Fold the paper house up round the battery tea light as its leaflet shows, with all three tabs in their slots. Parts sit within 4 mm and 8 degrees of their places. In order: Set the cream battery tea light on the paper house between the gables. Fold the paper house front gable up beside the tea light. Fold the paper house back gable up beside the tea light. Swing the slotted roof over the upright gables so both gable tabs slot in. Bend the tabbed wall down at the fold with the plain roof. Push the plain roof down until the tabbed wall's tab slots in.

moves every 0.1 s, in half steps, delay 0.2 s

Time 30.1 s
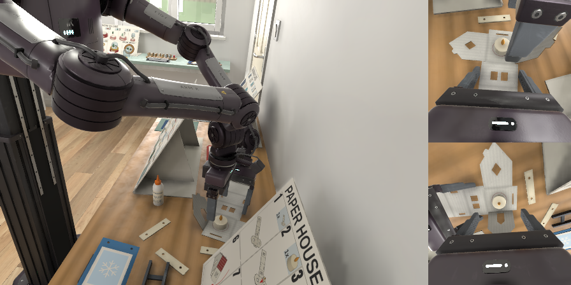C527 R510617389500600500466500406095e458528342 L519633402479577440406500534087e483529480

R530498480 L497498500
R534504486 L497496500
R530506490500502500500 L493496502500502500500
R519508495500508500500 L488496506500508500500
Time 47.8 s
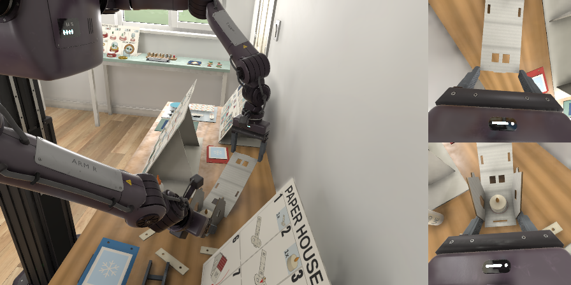C527 R500632387536571561586500449074e430531311 L534608444500600500414500551088e488497486

L464428442496500502500
L460436437495500504500
L457442432494500505500
L453452426494500505500
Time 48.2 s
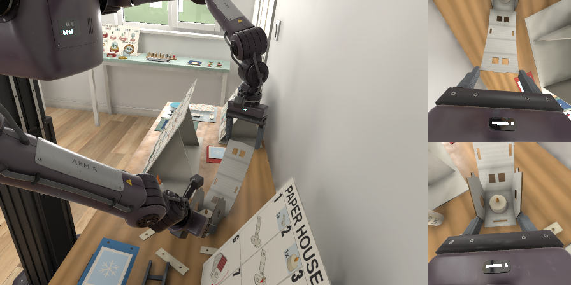C527 R500632387536571561586500449074e430532311 L527592432499600498414500551088e487487486

L451460422495500504500
L451468420493502502500
L449476418492502504500
L451488420494500505500
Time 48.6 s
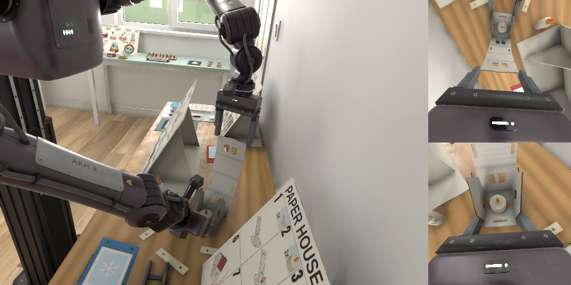C527 R500632387536571561586500449074e430532311 L517582415496600494414500550088e487482481

L453498424495500504500
L457506432492502504500
L459512438492502504500
L464518445492500504500
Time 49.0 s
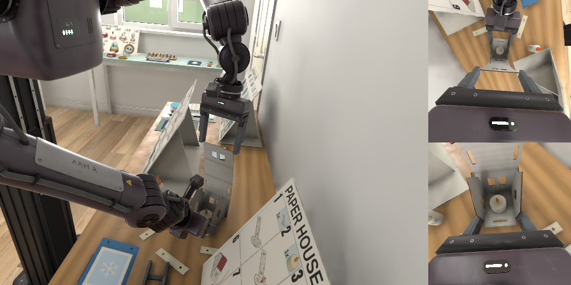C527 R500632387536571561586500449074e430532311 L506580397493599489414500551088e487483472

L468520453495500504500
L474520462495500504500
L477522467
L482520474496502502500
